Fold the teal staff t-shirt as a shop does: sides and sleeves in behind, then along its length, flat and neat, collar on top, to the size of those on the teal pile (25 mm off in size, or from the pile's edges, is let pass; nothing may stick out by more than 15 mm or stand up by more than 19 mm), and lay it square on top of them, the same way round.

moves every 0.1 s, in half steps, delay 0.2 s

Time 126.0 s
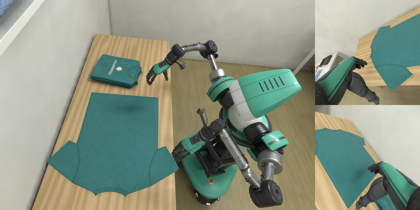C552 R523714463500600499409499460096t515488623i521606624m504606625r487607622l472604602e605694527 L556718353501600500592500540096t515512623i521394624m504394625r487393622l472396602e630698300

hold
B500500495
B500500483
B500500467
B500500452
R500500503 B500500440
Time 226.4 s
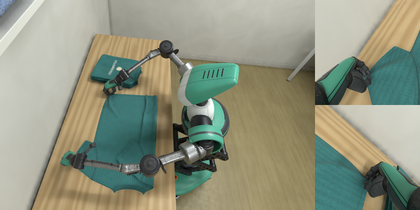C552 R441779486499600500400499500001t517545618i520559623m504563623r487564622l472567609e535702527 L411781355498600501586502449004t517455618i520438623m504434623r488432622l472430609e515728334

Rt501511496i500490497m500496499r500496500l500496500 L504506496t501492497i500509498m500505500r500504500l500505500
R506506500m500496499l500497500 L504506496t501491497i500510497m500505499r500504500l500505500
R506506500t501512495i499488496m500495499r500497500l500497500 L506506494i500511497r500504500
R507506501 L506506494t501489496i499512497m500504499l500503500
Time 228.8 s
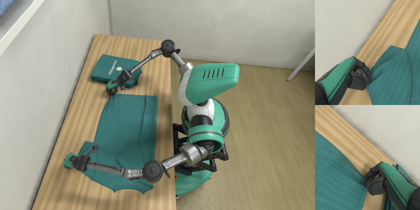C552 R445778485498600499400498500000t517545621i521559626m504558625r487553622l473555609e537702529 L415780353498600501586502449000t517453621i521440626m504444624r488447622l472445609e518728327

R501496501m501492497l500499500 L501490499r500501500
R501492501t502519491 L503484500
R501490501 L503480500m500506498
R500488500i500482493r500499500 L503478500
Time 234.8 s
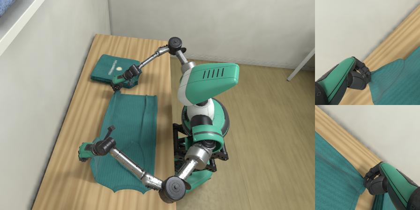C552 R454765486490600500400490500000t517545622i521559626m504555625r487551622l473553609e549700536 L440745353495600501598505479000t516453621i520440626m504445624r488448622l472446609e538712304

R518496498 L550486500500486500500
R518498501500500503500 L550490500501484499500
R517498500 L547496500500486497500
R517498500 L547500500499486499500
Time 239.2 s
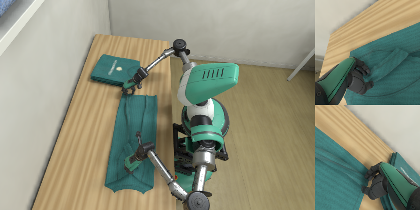C552 R476774486509600500400509500030t515525624i521570626m504570625r487567621l472571610e559707542 L496775353525596509591474533030t515475624i521430625m504430625r488433621l472430610e563718292

R500496500501500490500 L504498501503500491500l500499500
R500496500501500490500 L504496501501500493500
R501498501500500492500 L506496503503500494500
R501498501500500492500 L504494501
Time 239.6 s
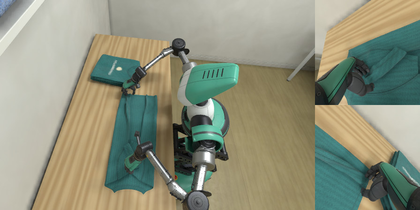C552 R476774486516599500401516500034t515522624i521572626m504572625r487572622l472574609e556705541 L498774354530595511589468532034t515478624i521429625m504429625r488428621l472426609e562718292

R500498500 L503494500
R500498500500500497500 L500494500
R500498500
hold
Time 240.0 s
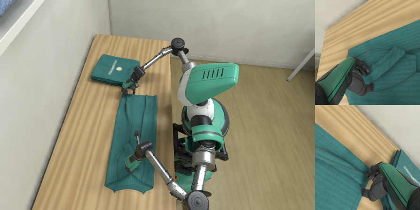C552 R476774486520598500402520500034t515522624i521572626m504572625r487572622l472574609e555704540 L498773354532594512588466532034t515478624i521429625m504429625r488428621l472426609e562717292

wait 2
R500498500t500495500i500505500m500505500r500505500l500505500 Lt500505500i500495500m500495500r500495500l500495500
R500496500t500489500i500510500m500510500r500511500l500510500 L500496500t500510500i500489500m500489500r500489500l501492500
R503494500t500485500i500515500m500515500r500514500l501512501 L500494500t500515500i500485500m500485500r500485500l501488500
R503492500r500511500 L500490500
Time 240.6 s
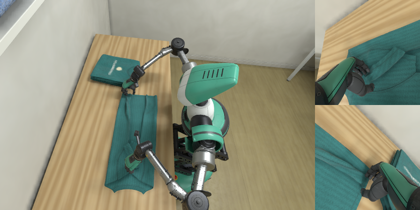C552 R476773486521598500402521499039t515520624i521574626m504574625r487575622l472577609e555703540 L498773354532594512588466532039t515480624i521426626m504426625r488426621l472423609e562717292

R504488498 L500488503
R504484498500500497500l500502499 L500486503500498500500
R503482497 L499484504l500499500
R501482496 L496482507500498500500
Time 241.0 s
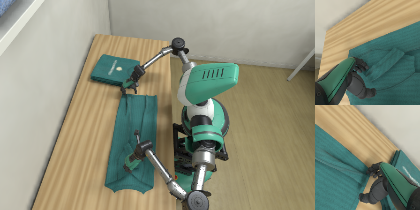C552 R477772486521598500402521499065t515507624i521587626m504587625r487587622l473587610e555703540 L498771354532594512588466532065t515493624i521413626m504413625r487413621l473413609e562717292

R501482493500502497500 L493482510500498500500
R503484491l499504499 L493484513500496500500l499498500
R501488487501500496500 L490490516500496500500
R498494482501500496500 L488494521500496500500
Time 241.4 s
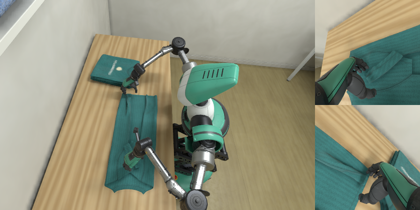C552 R477768485523597500403523500066t515506624i521587626m504588625r487588622l473586610e555702539 L497767356532594513588466534066t515494624i521413625m504413625r487412621l473412609e560716293

R492498473500500494500 L477498530500494500500
R488500466498500493500 L467500537500492500500
R486500459500500492500 L463502542500490500500
R485500458501500493500 L464504543500490500500
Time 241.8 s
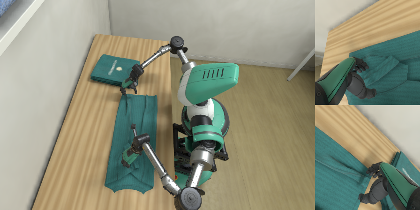C552 R477767480526596500404526500066t515506624i521587626m504588625r487588622l472590609e551699537 L493766361531594514586466537066t515494624i521413625m504413625r487412621l472410609e554715295

R488500466 L472504535
R495502476499500499500 L484506526500496500500
R500508486499500499500 L493512516
R503518491 L500522508
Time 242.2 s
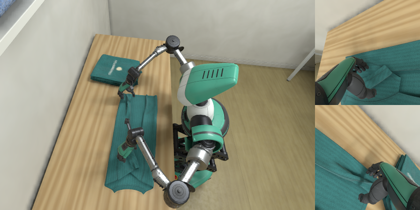C552 R474767472530595501405530500066t515506624i521587626m504588625r487588622l472590609e543694531 L487767369531594515584465542066t515494624i521413625m504413625r487412621l472410609e543714301

R501524496 L502524504
R503524497e494510500 L500522506
R506518497e500510506 L504516507
R511512500e503508506 L511510508
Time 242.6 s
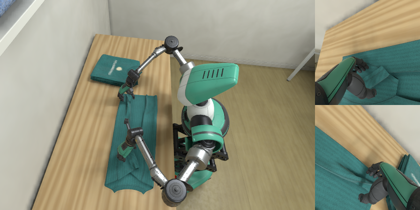C552 R474771471531595500405531500066t515506624i521587626m504588625r487588622l472590609e541694529 L486772371531594515584465543066t515494624i521413625m504413625r487412621l472410609e540716302

R516504501e507504507 L519504510
R520502500 L521502509
R521502498 L520500508
R521502501 L521500509
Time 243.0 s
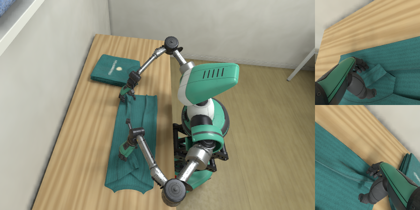C552 R477773471531595500405531500066t515506624i521587626m504588625r487588622l472590609e541696530 L489774373531594515584466543066t515494624i521413625m504413625r487412621l472410609e540716303

R521500501 L520498511501500499500
R523498500 L521498512
R525498499 L521498509501500496500
R525500499 L523498511501500496500
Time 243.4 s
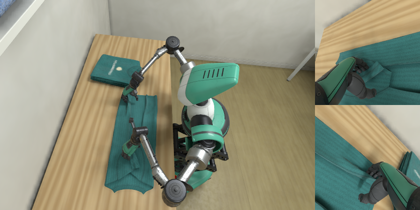C552 R480773471531595500405531500066t515506624i521587626m504588625r487588622l472590609e544696532 L492774375531594516584465543066t515494624i521413625m504413625r487412621l472410609e540716302

R525500499 L523498511
R525500499 L521500512503500497500
R525500499 L523500511
R527500501 L523498511501500496500
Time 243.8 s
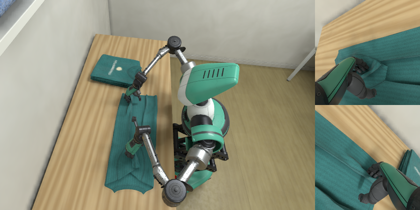C552 R486773470531595500405531500066t515506624i521587626m504588625r487588622l472590609e547697534 L498773377533593517583463542066t515494624i521413625m504413625r487412621l472410609e540716302

R527500501 L523498511501500496500
R527500501 L521500512501500496500
R525502499 L523500511501500496500
R524500498 L521500509
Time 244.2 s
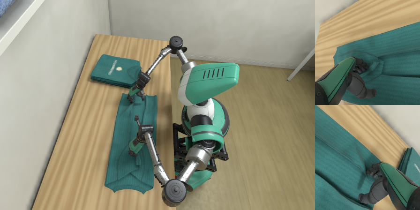C552 R491774471531595500405531500066t515506624i521588626m504588625r487588622l472590609e550698536 L502773379535592518582460542066t515494624i521413625m504413625r487412621l472410609e540717302

R523498500 L519498510503500497500
R521496501 L517496508503502497500
R520494500 L517492508501502496500
R517488500 L516488507500502497500
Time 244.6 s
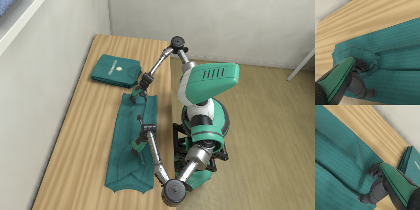C552 R496774471531595500405531500066t515506624i521588626m504588625r487588622l472590609e553700538 L506773382537591519581458541066t515494624i521413625m504413625r487412621l472410609e540717303

R511482500 L510482504501504499500
R506478500 L504478501
R503476500499500501500 L501474501e500484500
R500474500499500504500 L500472500500502500500
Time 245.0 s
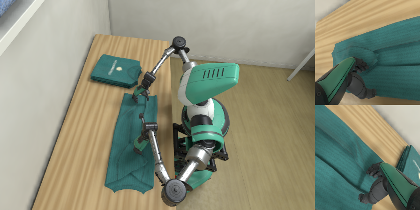C552 R499771471531595500405531500066t515506624i521588626m504588625r487588622l472590609e556701539 L509770383539590519581456539066t515494624i521413625m504413625r487412621l472410609e540716303

R500474500500500506500 L499472499500504500500
R500472500 L497472497
R500474500502500504500 L497474497500502500500
R497476500500500506500 L499476499
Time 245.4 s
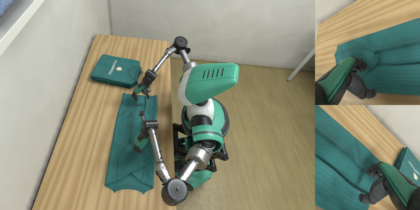C552 R499766471528596500404528500066t515506624i521588626m504588625r487588622l472590609e558701540 L509765383539590518582456538066t515494624i521413625m504413625r487412621l472410609e540714302

R499480499 L499482499
R500484500500500503500 L497484500500502500500
R500490500 L499490499
R500494500 L499494499
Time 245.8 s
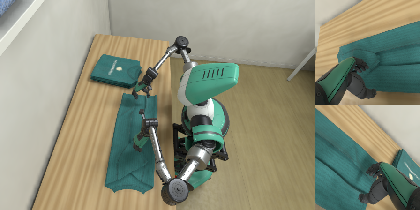C552 R499761470525597500403525500066t515506624i521588626m504588625r487588622l472590609e560700541 L508760382540590518582456537066t515494624i521413625m504413625r487412621l472410609e540712303

L499496499
hold
hold
hold
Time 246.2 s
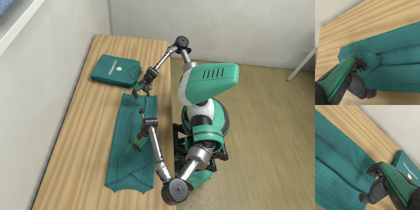C552 R499760470524597500403524500066t515506624i521588626m504588625r487588622l472590609e560700541 L508759382540590518582456537066t515494624i521413625m504413625r487412621l472410609e540712303

B498497500
B493490500
B485480500
R504498507499500501500 B479471499
B475466499
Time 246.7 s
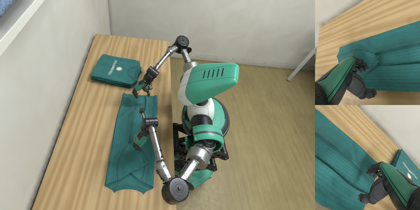C552 R500760472525597501403525500066t515506624i521588626m504588625r487588622l472590609e561700542 L509760384540590518582456536066t515494624i521413625m504413625r487412621l472410609e541712304

B474465499
B476468499
B481474499
B488484500
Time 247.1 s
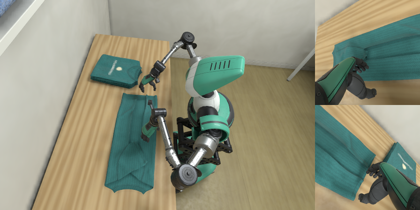C552 R511760488524597500403524500066t515506624i521588626m504588625r487588622l472590609e571700556 L520759399540590518582457536066t515494624i521413625m504413625r487412621l472410609e551712317

hold
hold
L497502494501500499500
hold
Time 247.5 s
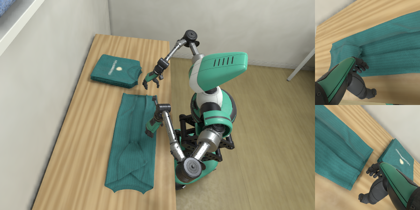C552 R516760493524597500403524500066t515506624i521588626m504588625r487588622l472590609e577700563 L524759405540590517582457536066t515494624i521413625m504413625r487412621l472410609e556712325

hold
hold
hold
hold
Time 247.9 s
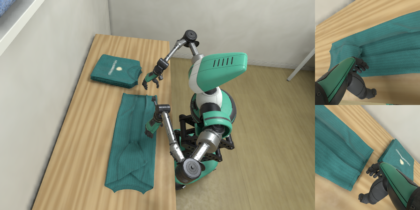C552 R515760493524597500403524500066t515506624i521588626m504588625r487588622l472590609e577700563 L524759405540590518582456536066t515494624i521413625m504413625r487412621l472410609e556712325

hold
R500498503
R502498507500498500500
R503500511501498499500e509500503
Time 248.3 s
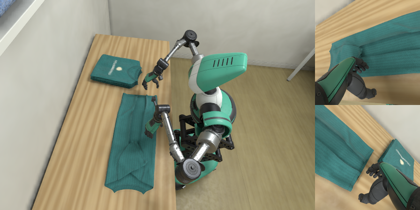C552 R515760493524597500403524500066t515506624i521588626m504588625r487588622l472590609e577700563 L524759404540590518582456536066t515494624i521413625m504413625r487412621l472410609e556712325

R503500514503496497500e511494503
R502498518503494497500e514494503
R503498523501494496500e519504507
R503498525500492497500e524504507
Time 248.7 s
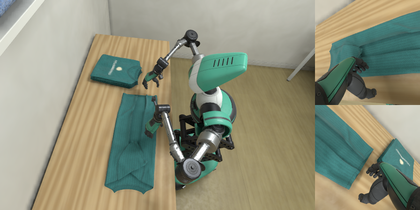C552 R516760495525597502403525498066t515506624i521588626m504588625r487588622l472590609e578700563 L524759404540590518582456536066t515494624i521413625m504413625r487412621l472410609e556712325

R505500527500490497500e524506507
R508500527498488496500e523512505
R509500525497486494500e524514507
R508502524497484494500e526512508
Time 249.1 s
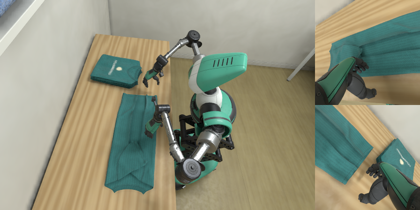C552 R517760501528596503404528492066t515506624i521588626m504588625r487588622l472590609e583701565 L524759404540590518582456536066t515494624i521413625m504413625r487412621l472410609e556712325

R508502521496482496500e524516507
R509502517494478497500e524520507
R509502511491476497500e521522507
R509504505490474499500e517526505
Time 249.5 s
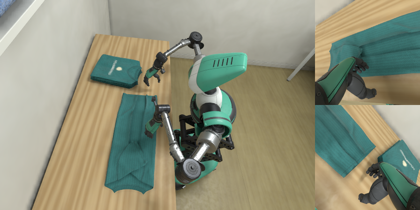C552 R518761505530595504407530479066t515506624i521588626m504588625r487588622l472590609e588705566 L524759404540590518582456536066t515494624i521413625m504413625r487412621l472410609e556712325

R507506498489470500500
R505506491489468500500e504532504
R505504486487466502500e500534503 Le500500500
R502504480486464503500e494536503
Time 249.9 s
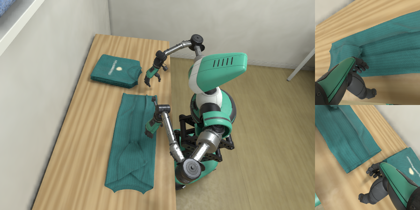C552 R520762506530595503414528458066t515506624i521588626m504588625r487588622l472590609e592710568 L524759404540590518582456536066t515494624i521413625m504413625r487412621l472410609e556712325

R499502475486460506500
R501504470486460506500e483532500
R499502469486460509500e484522499
R498498468489458512500e482516499
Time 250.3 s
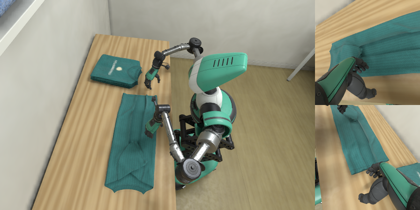C552 R520763501527596502428521434066t515506624i521588626m504588625r487588622l472590609e591718568 L524759404540590518582456536066t515494624i521413625m504413625r487412621l472410609e556712325

R498500465490458510500e474516498
R498498465492460511500e472512495
R498498465492462511500e472508495
R498496468492464511500e474504495
